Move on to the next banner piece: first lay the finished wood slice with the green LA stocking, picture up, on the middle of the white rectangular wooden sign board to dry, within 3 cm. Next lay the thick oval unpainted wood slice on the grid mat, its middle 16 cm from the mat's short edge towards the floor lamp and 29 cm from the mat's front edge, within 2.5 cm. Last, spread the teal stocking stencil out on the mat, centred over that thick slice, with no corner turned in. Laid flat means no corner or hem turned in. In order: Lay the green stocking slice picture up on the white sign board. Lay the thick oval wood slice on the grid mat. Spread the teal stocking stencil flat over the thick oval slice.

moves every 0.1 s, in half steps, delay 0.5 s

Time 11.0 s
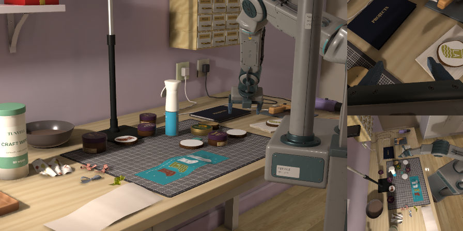C515 R564616710503575566600500496093e562510609

R454498490e492506494
R477498494e495502496
Re498500499
hold
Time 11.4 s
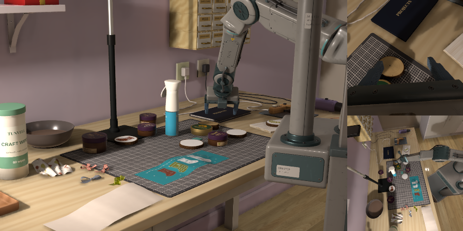C515 R542616706503575566600500496093e554512603

hold
R502500501
hold
R502500501
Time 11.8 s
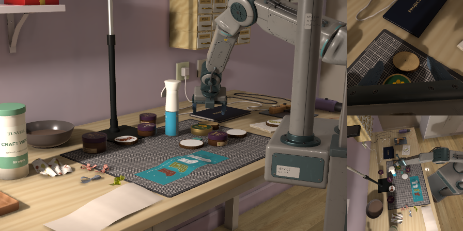C515 R533615703503575567600500496093e552513601

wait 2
R502510510502500501500
R502524521
R500534524
R498538523
R500534515
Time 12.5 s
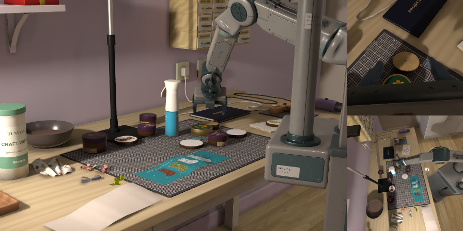C515 R534616704502575567600500496093e553513602

R500530509502500501500
R499526502
R498524499
R500514500
